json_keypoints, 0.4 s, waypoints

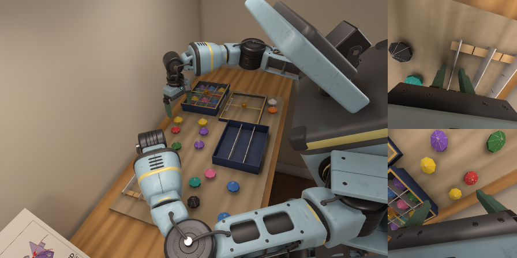R 659 -129 95, 0 0 -100, 33 94 0, 110. L 560 220 31, 0 0 -100, 100 1 0, 30. Base. Camera 231 609 693, 34 -68 -65, -92 -38 -9
{"right": {"points": [659.3, -129.4, 214.6, 637.9, -190.5, 94.5, 680.8, -67.8, 94.7]}, "left": {"points": [559.9, 220.1, 150.6, 584.7, 220.2, 30.6, 534.9, 219.7, 30.6]}, "base": [0.0, 0.0, 0.000]}

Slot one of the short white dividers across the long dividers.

{"right": {"points": [658.6, -129.1, 214.9, 638.7, -190.8, 94.8, 679.9, -67.5, 94.9]}, "left": {"points": [559.5, 220.7, 150.5, 569.7, 220.1, 30.5, 549.7, 219.9, 30.5]}, "base": [0.0, -0.1, 0.000]}
